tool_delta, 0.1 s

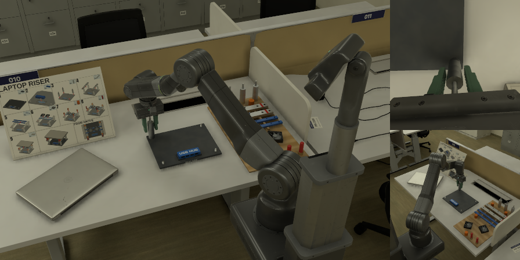R -207 1151 1524, 0 100 0, -92 0 -39, 34. Base. Camera 1213, -1 61 79, 100 2 0

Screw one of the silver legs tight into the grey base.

R500500500500500478484 B500500500
